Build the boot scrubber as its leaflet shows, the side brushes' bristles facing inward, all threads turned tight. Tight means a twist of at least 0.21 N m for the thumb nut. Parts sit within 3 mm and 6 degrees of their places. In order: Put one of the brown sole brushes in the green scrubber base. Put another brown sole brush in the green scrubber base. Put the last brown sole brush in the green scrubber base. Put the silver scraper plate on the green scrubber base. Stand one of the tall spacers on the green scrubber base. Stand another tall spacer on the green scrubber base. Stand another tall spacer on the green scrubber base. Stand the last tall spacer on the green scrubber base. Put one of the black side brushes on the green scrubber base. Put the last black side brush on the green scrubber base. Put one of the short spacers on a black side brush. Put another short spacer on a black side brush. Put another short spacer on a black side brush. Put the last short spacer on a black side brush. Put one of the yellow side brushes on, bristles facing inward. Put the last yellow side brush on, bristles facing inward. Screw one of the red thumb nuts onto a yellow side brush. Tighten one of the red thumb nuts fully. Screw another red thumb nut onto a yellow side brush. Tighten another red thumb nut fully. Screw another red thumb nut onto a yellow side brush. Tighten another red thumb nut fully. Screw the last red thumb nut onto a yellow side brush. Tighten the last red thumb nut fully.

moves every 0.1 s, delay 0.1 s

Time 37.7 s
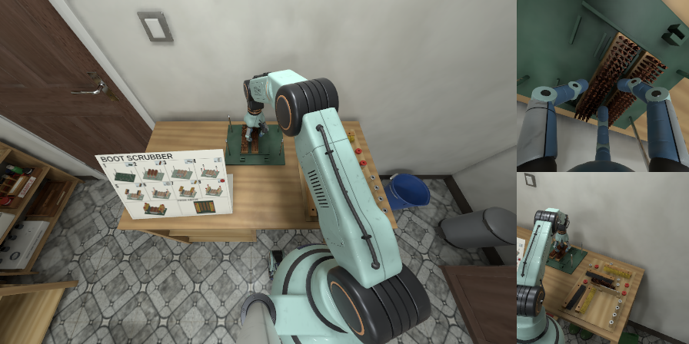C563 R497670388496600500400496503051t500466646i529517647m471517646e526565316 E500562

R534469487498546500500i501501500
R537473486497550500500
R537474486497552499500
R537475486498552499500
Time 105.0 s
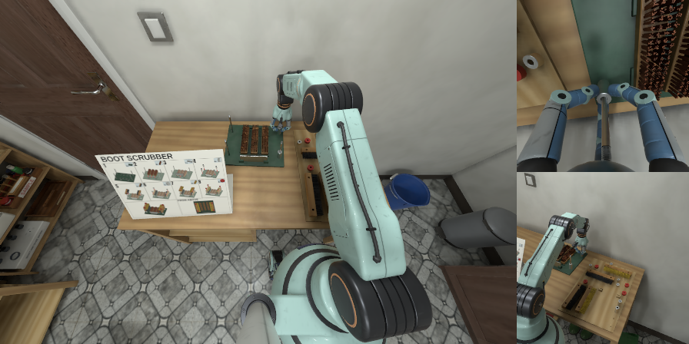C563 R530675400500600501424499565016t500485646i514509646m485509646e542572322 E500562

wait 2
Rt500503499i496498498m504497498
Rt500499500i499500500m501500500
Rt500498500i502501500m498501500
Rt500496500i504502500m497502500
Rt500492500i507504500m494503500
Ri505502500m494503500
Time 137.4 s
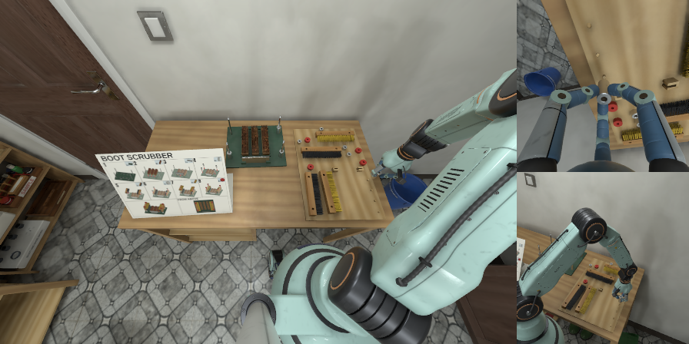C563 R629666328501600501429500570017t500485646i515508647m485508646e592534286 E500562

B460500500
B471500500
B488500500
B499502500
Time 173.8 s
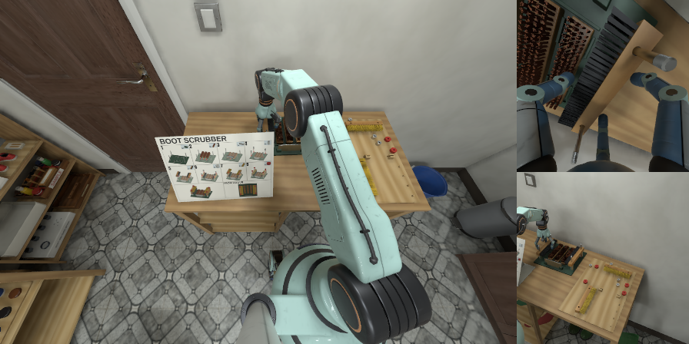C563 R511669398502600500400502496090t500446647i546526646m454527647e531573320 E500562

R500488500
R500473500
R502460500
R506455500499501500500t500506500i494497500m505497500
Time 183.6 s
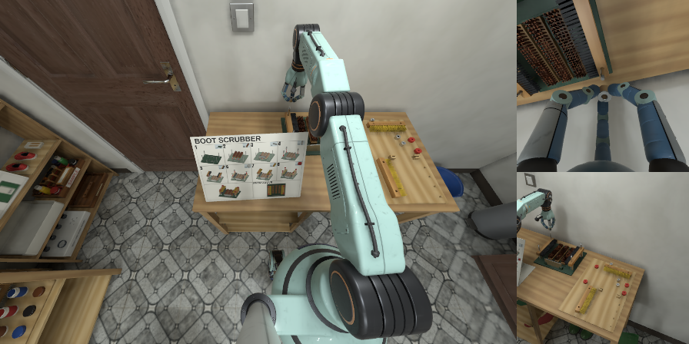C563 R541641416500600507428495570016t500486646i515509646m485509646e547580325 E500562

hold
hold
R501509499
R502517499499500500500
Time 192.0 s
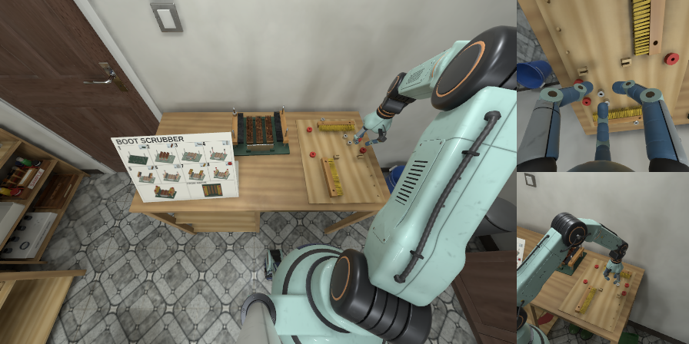C563 R614653363500600500425500566034t500475646i521513647m478513646e582540300 E500562

B500489500
B500494500
B501498500
B510500500
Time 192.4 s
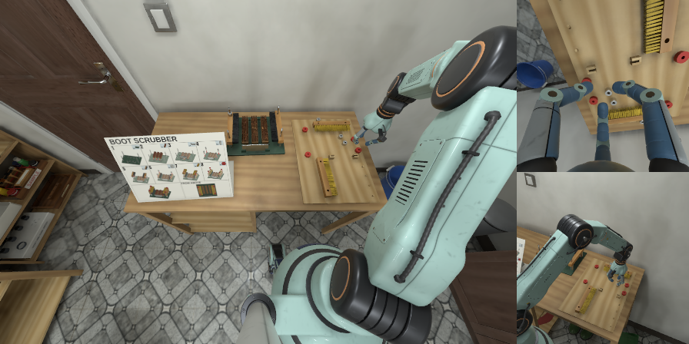C563 R614653363500600500425500566034t500475646i521513647m478513646e582540300 E500562

B525500500
B538500500
B542500500
B535500500
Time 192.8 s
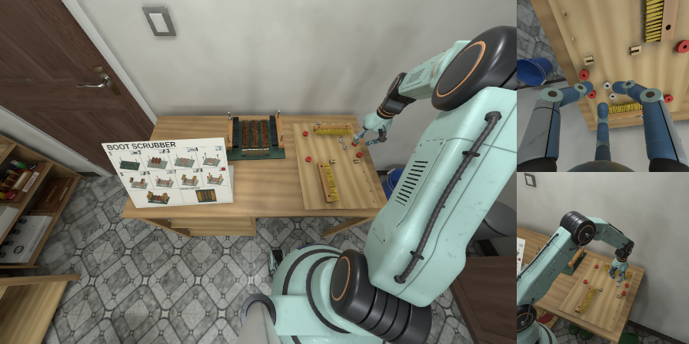C562 R615652364500600500425500566034t500475646i521513647m478513646e582540300 E500562

B520499500
hold
hold
hold
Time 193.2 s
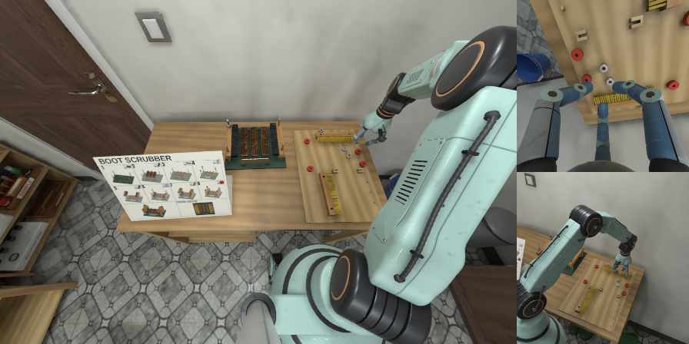C563 R614653363500600500425500566034t500475646i521513647m478513646e582540299 E500562

hold
hold
hold
hold
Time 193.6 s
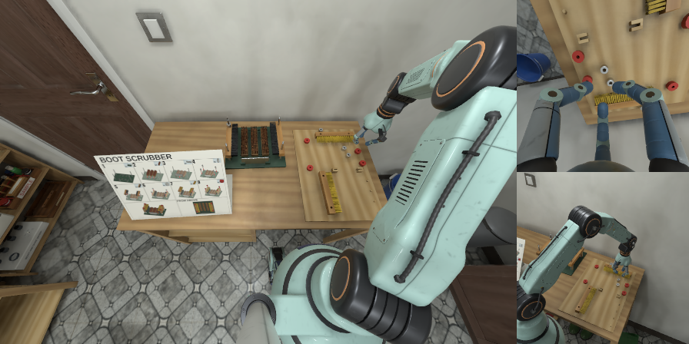C563 R615653363500600500425500566034t500475646i521513647m478513646e582540299 E500562

R499509500
R498518501500499500500
R498525501
R499527500
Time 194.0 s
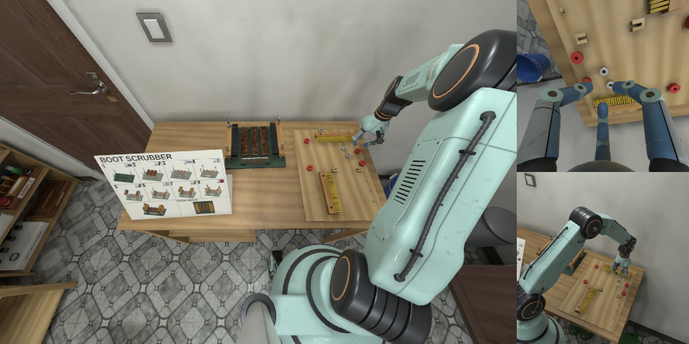C563 R614657363500600500424500565034t500475646i521513647m478513646e583542301 E500562

R500527500
R500526500
R500522500
R500517500
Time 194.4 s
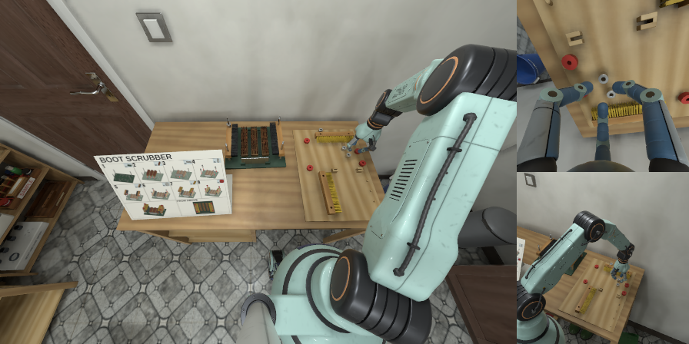C563 R614668363500600500424500565034t500475646i521513647m478513646e585548305 E500562

R500509500
hold
hold
hold
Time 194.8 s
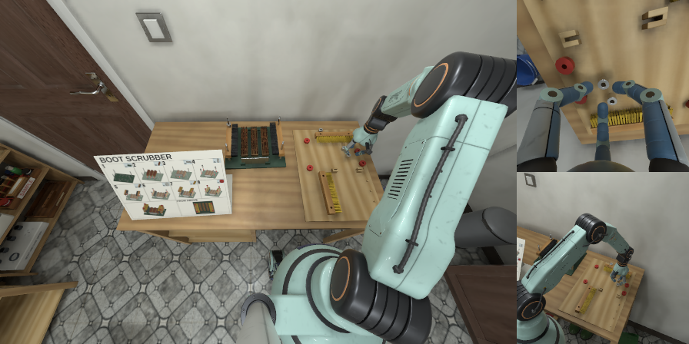C563 R614673363500600500424500565034t500475646i521513647m478513646e585550307 E500562

R500507500
R500514500
R500516500
R500513500
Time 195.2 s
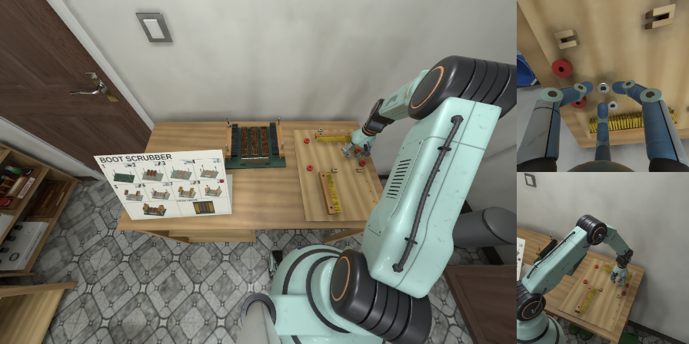C563 R614677363500600500424500565034t500475646i521513647m478513646e586552308 E500562

R500512500
R500510500
R500506500
R500502500
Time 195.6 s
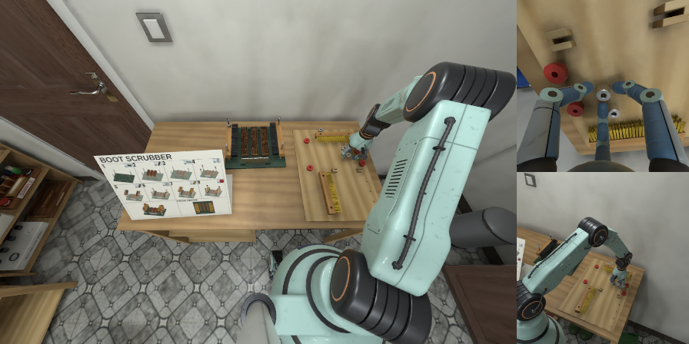C563 R614682363500600500424500565034t500475646i521513647m478513646e587556309 E500562

hold
Rt500505500i496497500m504498500
hold
Rt500505500i495497500m504498500
Rt500505500i495497500m504498500
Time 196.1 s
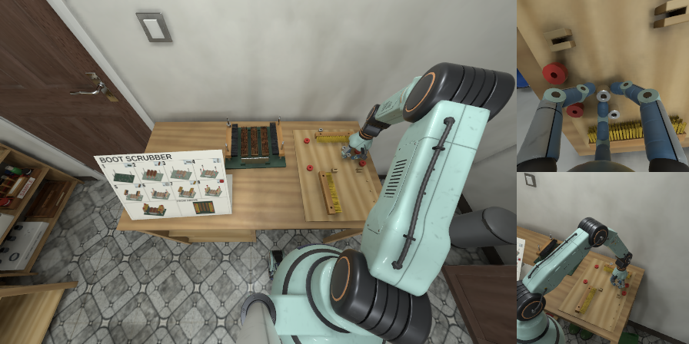C563 R614682363500600500424500565026t500479646i518510647m481511646e587556310 E500562

Rt500505500i495497500m504498500
Rt500505500i495497500m504498500
Rt500505500i499500499m500499500
Rt500502498i495498497m504498498
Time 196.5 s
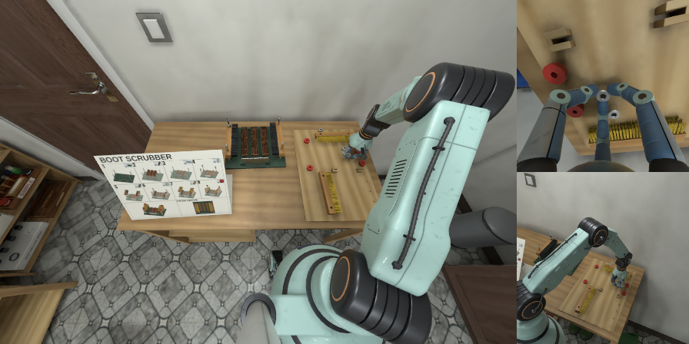C563 R614682363500600500424500565018t500484647i514508648m484509647e587556310 E500562

Rt500505497i491495495m508495496
Rt500505497m510494495
Rm509495496
hold
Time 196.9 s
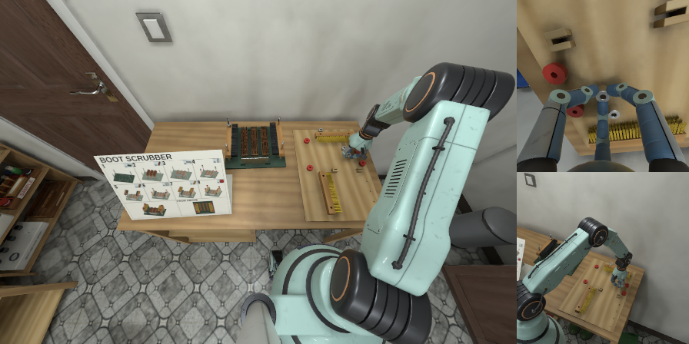C563 R614682363500600500424500565016t500485646i513507646m485509646e587556310 E500562

hold
R500487500
R497475501
R483472506
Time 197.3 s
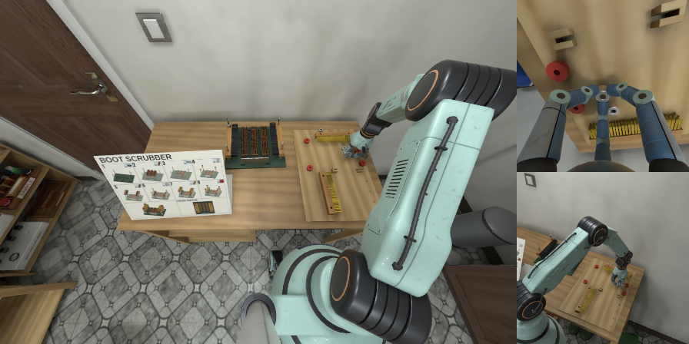C563 R614678363500600500424500565016t500485646i513507646m485509646e586555309 E500562

R468476513
R458479518
R454482520
R453482520
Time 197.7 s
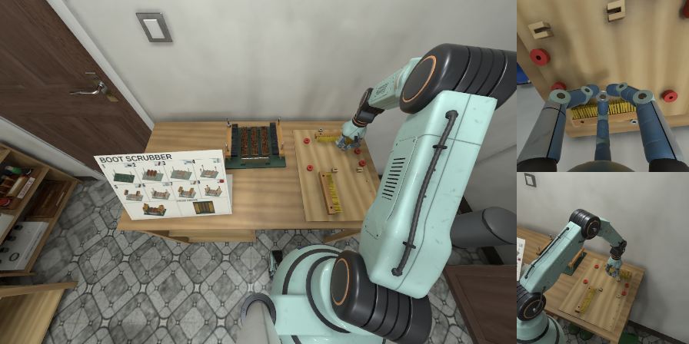C563 R599668369501600500424500565016t500485646i513507646m485509646e578548308 E500562

R453482519
R452482520i492497497
R451482520
R453482520
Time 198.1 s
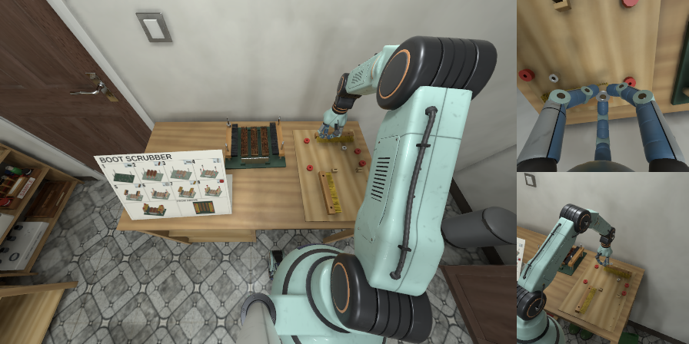C563 R578660378501600500424501565016t500485646i514507646m485509646e567546309 E500562

R453482520t500504498i493498497m507496496
R452483520m507497497
R453483520
R452482520t500503499i494499498m506497497
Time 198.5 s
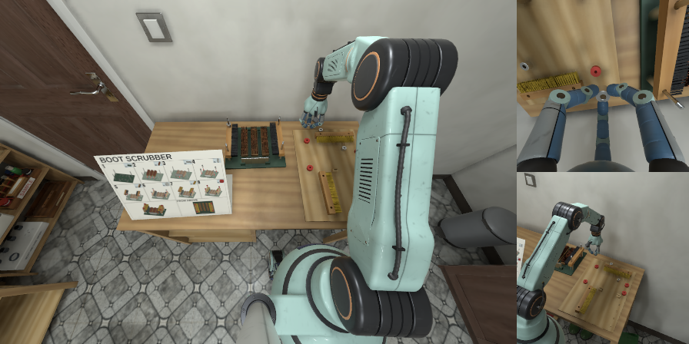C563 R557652387501600500424501565016t500485646i513507647m485509646e557547311 E500562

R453482520m507496497
R452483520
R455483519
R465487515
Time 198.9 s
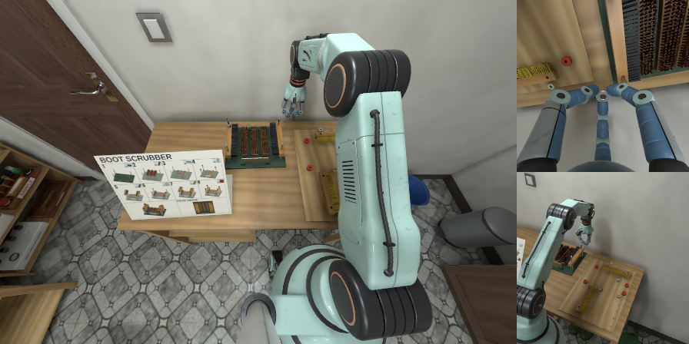C563 R536644396501600500424501565017t500484646i513508647m484509646e546552314 E500562

R475491510
R487495505
hold
R500500500501500501500
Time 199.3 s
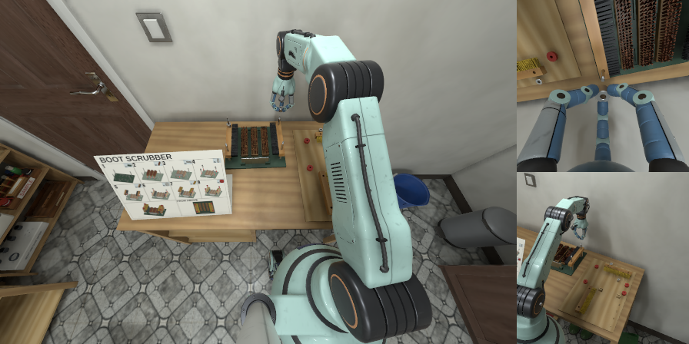C563 R527641400501600500424501565017t500484646i513508647m484509646e541558316 E500562

hold
R501500500
Ri494498497m507497497
R500501500
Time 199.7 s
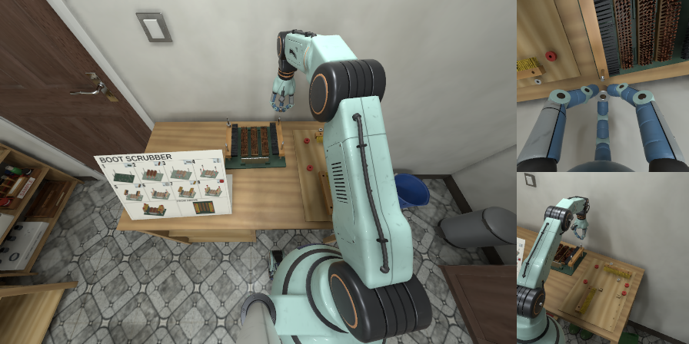C563 R527641400500600501424500565017t500484646i513508647m484509646e541557316 E500562

R501509500
R501517500500500501500
R501518500
R501516500
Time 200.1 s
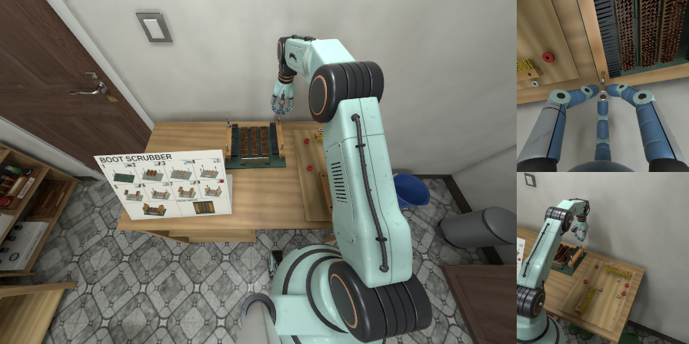C563 R528646400499600500424499565017t500484646i513508647m484509646e541558317 E500562

R500512500
R500509499
R500507499
R500506500
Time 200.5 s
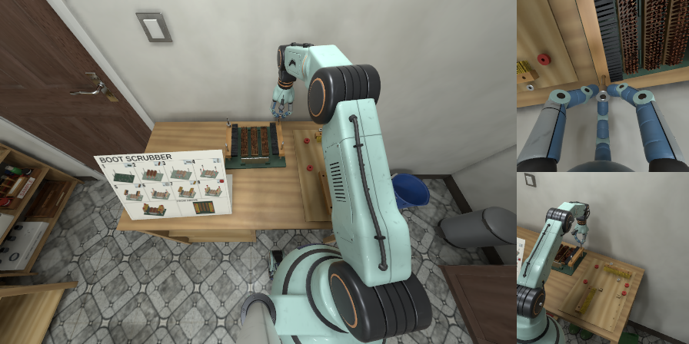C563 R528651400499600500424499565017t500484646i513508646m484509646e541560318 E500562

hold
Ri495497498
R500500500
hold
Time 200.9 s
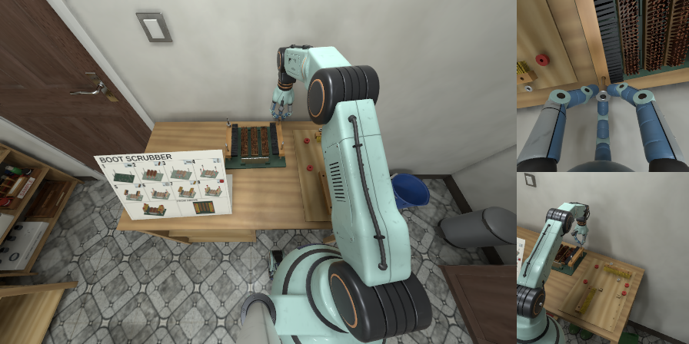C563 R528652400499600501424499565017t500484646i514507647m485509646e541561318 E500562

R500502500
R500509500
R500517500
R500522500
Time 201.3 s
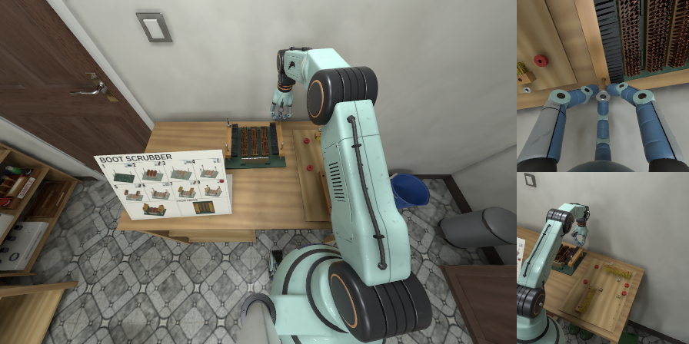C563 R528654400499600500424499565017t500484646i514507647m485509646e541562318 E500562

R500522500
R500518500
R500512500
R500505500
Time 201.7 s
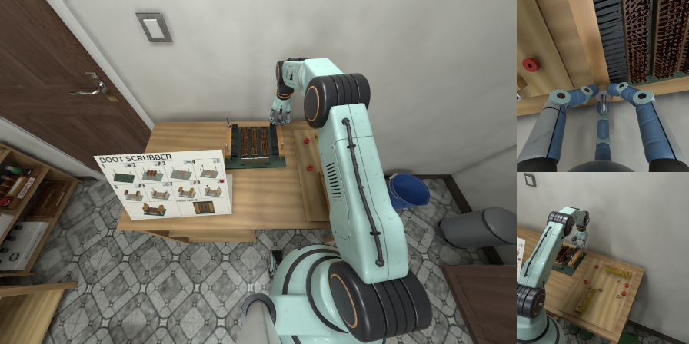C563 R528663400499600500424499565017t500484646i514507647m485509646e541566320 E500562

Ri494499498
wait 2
Rt500501499i497499499m504498498
Rt500499500i500499500m500499500
Rt500498500i502501500m498501500
Rt500496500i504502500m496502500
Rt500493500i507505500m494504500
Rm495503500
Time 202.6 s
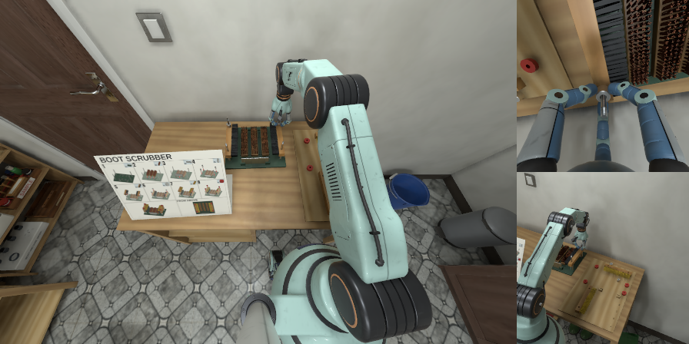C563 R528664400499600501424499565023t500481646i517509647m482511646e541566320 E500562

Ri503503500m498501500
hold
Rt500499500
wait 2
R500487500
R502473499
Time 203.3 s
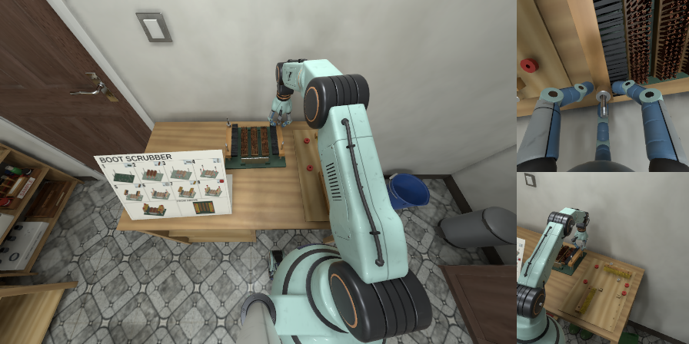C563 R528664400499600501424499565033t500476646i521512647m479512646e541566320 E500562

R511465496500498500500
R522466493499496500500m499500500
R535483490499494500500
R546503487500493500500
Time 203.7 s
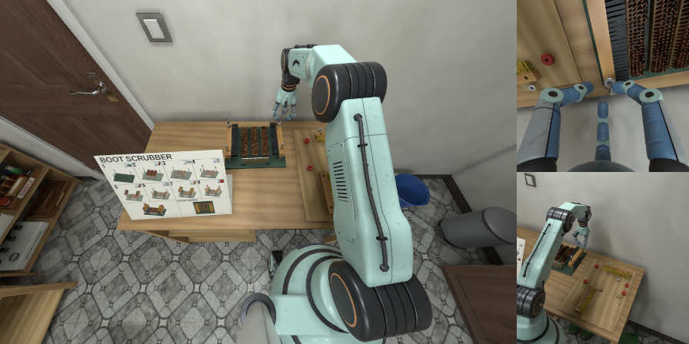C563 R533650398499600501422499563033t500475646i521512647m479512646e544557317 E500562

R550512485500493500500
R550513485500492499500
R549513485500492499500
R549514485499492499500
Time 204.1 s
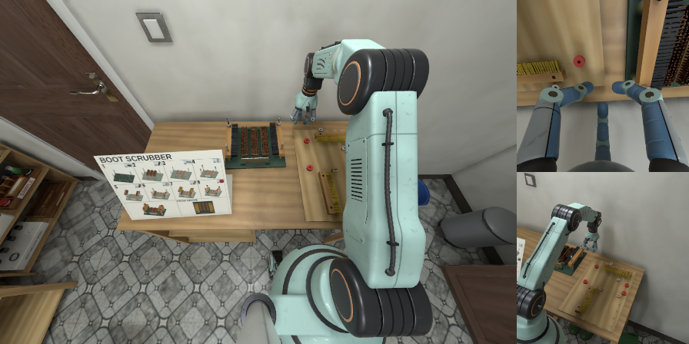C563 R553653392499600501415499553033t500475646i521512647m478512646e554551314 E500562

R549514485499492499500
R550514485500493499500
R550513485500493499500
R549513485500492499500
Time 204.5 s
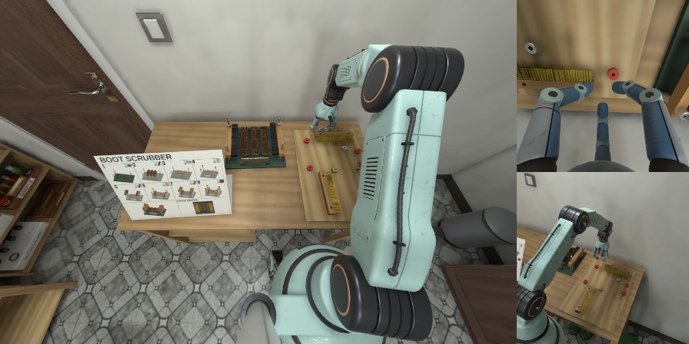C563 R575660385499600500410499543033t500475646i521512647m478512646e565550312 E500562

R548513486500492500500
R549514485500492500500
R549514485500493499500
R545513486500493499500
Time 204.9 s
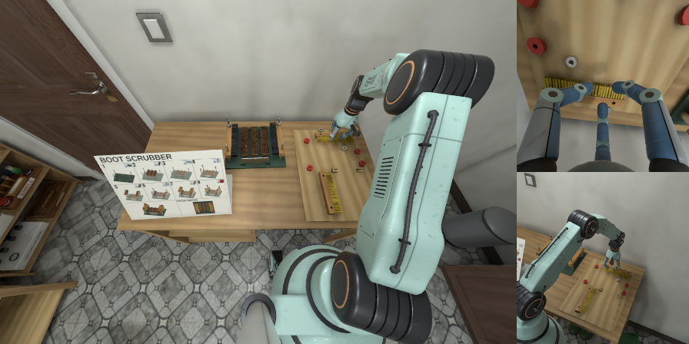C563 R597665378499600500405499532033t500475646i521512647m478512646e576552311 E500562

R531515491500495499500
R516517495
R505511499500499499500
hold
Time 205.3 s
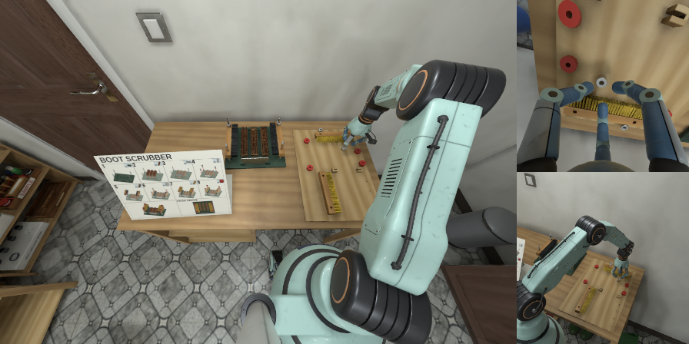C563 R611672374499600500403499525033t500475646i521512647m478512646e583556311 E500562

hold
hold
R500507500
R501514500
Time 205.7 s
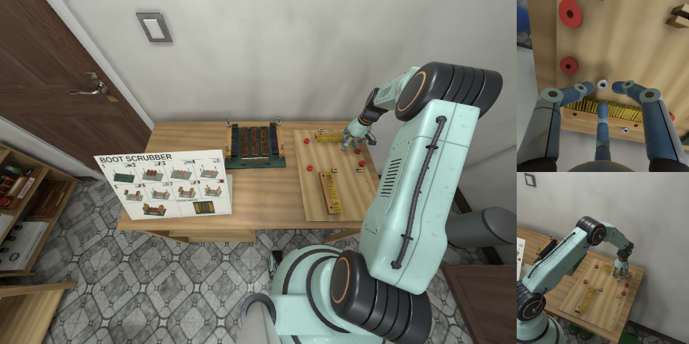C563 R611673374500600500403500524033t500475646i521512647m478512646e584556311 E500562

R501516501
R500514500
R499512500
R500510500
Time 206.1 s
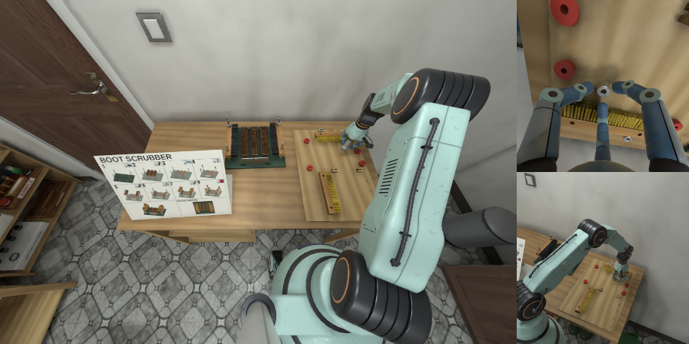C563 R611679374500600500403500524033t500475646i521512647m478512646e584560313 E500562

R500506500
R500502500
hold
Rt500504500i495497499m504498500
hold
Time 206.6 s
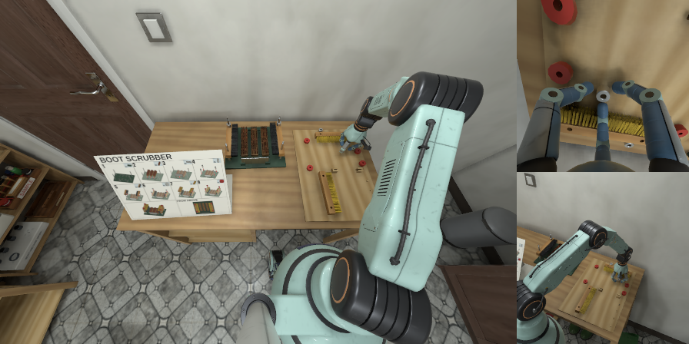C563 R611682374500600500403500524033t500475646i521512647m478512646e585562314 E500562

Rt500504500i495497500m504498500
Rt500504500i496498500m504498500
Rt500504500i496498500m504498500
Rt500504500i496497500m504498500
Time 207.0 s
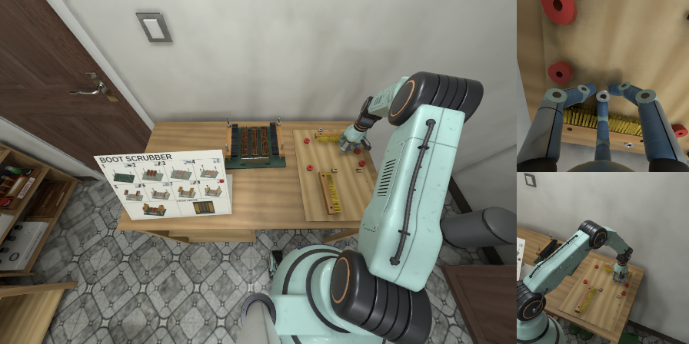C563 R611682374500600500403500524022t500480646i516509647m483510646e585562314 E500562

Rt500504500i496497500m504497500
Rt500502499i497498498m503498498
Rt500505498i493496496m507496496
Rt500506497i492496495m509495495
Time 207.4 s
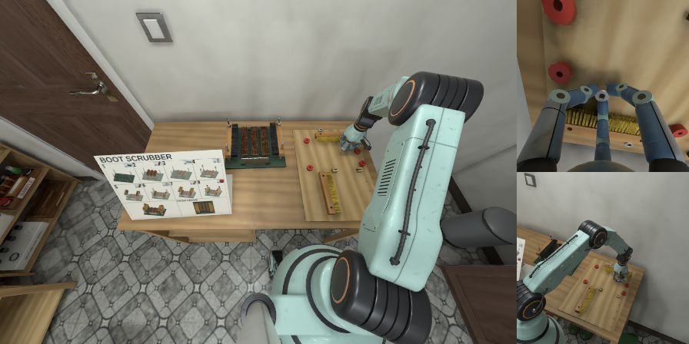C563 R611682374500600500403500524018t500483647i514508647m485509647e585562314 E500562

Rm508496496
hold
hold
R500488500
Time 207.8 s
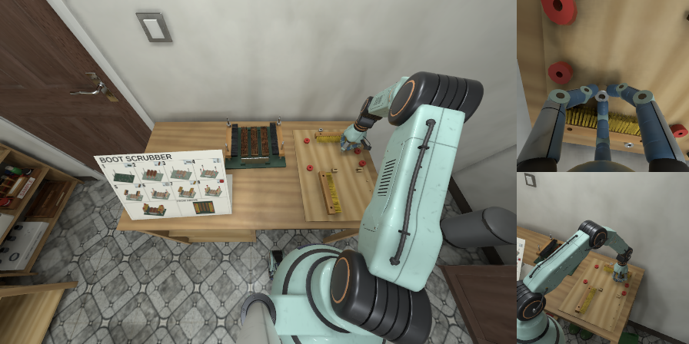C563 R611682374500600500403500524016t500483646i513507646m485509646e585562314 E500562

R497476500
R486473498
R473475497
R461478496
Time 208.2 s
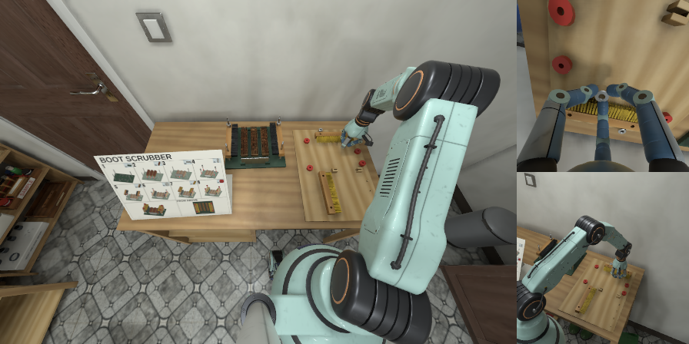C563 R607673374500600500403500524016t500483646i513507646m485509646e582556311 E500562

R454481496
R451483495
R450483495
R452483495
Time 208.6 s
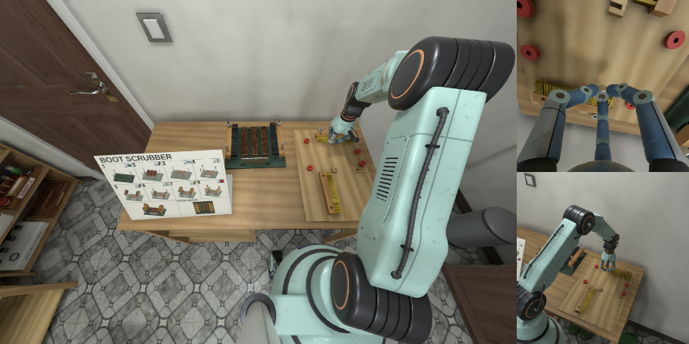C563 R587664372501600501403501524016t500483646i513507646m485509646e572545308 E500562

R451482495
R451483495
R451483495
R452483495
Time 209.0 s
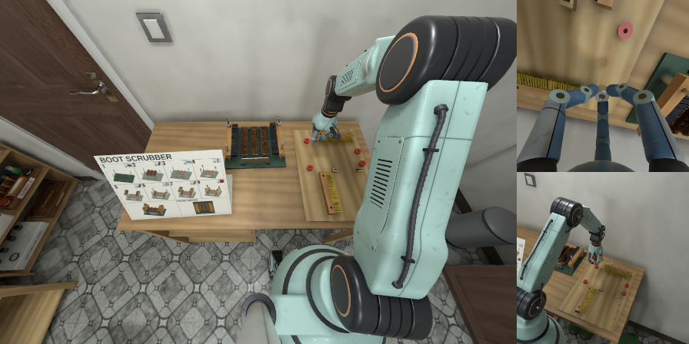C563 R565657370501600500403501524016t500483646i513507646m485509646e560538304 E500562

R451483495
R452483495500500501500
R452484495
R451486495
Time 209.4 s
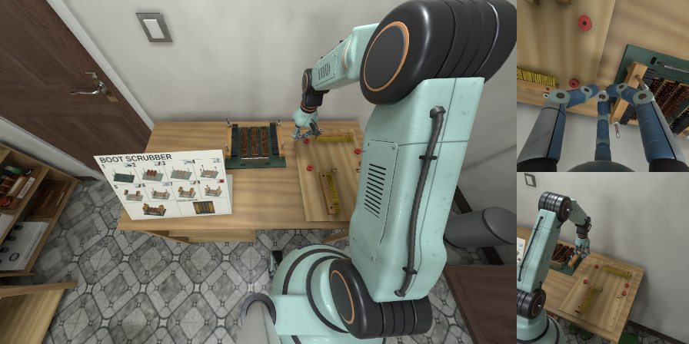C563 R544649367501600501403501524016t500483646i513507646m485509646e550533299 E500562

R450490495
R449493495
R448494495
R449496495
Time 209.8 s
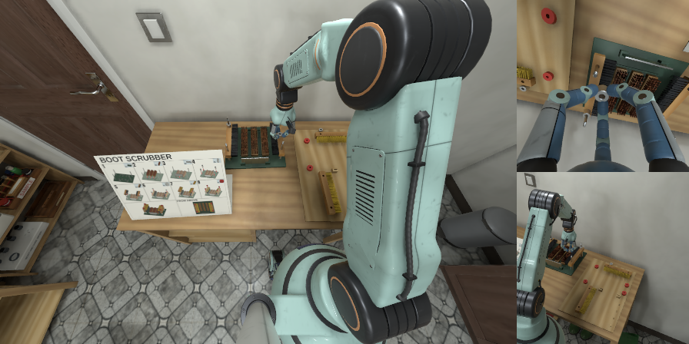C563 R521645365501600500403501524016t500483646i513507646m485509646e541531297 E500562

R449497495
R449497495
R449496494
R448496494
